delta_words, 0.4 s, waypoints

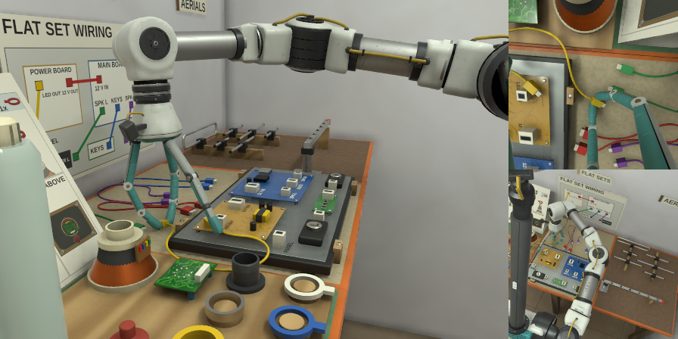R -151 287 640, 5 100 -5, -73 7 69, 94, tips 0 -138 177, 10 4 201, -10 4 200. Base. Camera 1042, 0 29 96, 100 -1 0

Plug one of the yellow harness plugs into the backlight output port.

R right 8 up 49 near 4 tipnear 10 cw 15 tipleft 2 close 3t500500500i482498494m518499494 B500500500
